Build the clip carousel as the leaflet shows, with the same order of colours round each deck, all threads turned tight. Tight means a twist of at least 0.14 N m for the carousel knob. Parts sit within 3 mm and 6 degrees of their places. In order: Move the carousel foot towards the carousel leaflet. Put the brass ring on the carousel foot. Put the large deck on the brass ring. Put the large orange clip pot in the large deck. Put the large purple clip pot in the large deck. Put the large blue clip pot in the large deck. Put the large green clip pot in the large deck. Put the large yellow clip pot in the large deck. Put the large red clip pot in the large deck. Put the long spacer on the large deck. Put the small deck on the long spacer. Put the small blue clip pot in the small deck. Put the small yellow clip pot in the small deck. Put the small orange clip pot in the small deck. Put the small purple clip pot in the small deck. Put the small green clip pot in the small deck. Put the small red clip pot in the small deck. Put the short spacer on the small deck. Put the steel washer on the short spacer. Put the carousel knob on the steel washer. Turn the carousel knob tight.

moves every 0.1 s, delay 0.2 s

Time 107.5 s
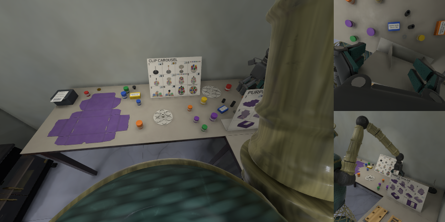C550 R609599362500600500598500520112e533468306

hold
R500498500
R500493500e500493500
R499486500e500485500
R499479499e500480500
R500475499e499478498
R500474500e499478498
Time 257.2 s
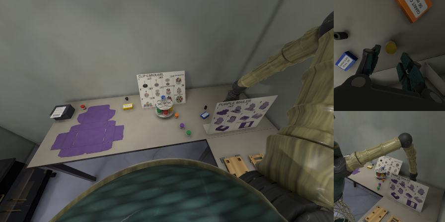C550 R624680403500600500591500459054e621522336

R499517499
R499517500
R499513500
R499508499
hold
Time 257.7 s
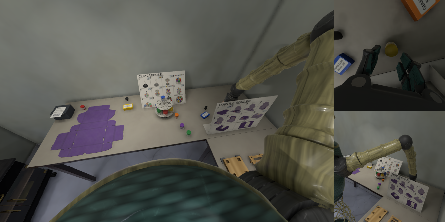C550 R623687403500600499591500459054e620528339

hold
R500499500500500500475
hold
hold
hold
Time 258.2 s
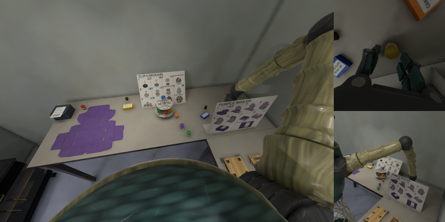C550 R624689403500600500591500459042e621529340

hold
hold
R499490500
R498478502
R492467507
R484461511500501499500e490476493
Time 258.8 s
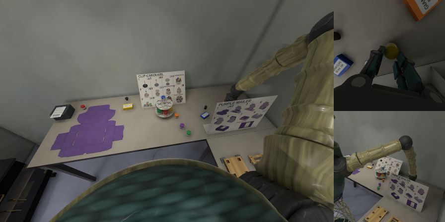C550 R623684403500600500591500459033e620525338

R473461515500503499500e482475497
R463465516500503500500e474476502
R456470515500504500500e469479505
R453474515500505500500e467482507
R451479514500505500500
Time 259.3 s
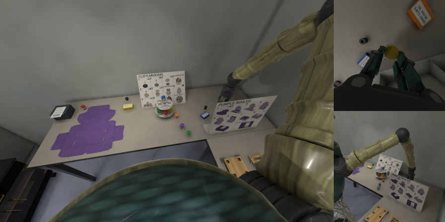C550 R610667410500600500590500455033e613515337

R450482513500505500500
R449484513500505501500
R448485513500505501500
R448487512500505500500e465494508
R447489511500505500500
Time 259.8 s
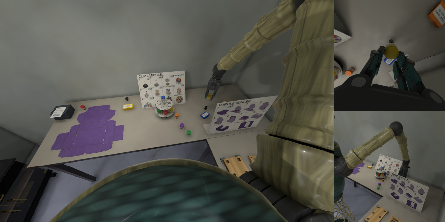C550 R580655419500600500584500446033e588505342

R448490511500505500500
R448491512500505500500
R447491511500505501500
R447492511500505501500
R446492510500506500500e464501504
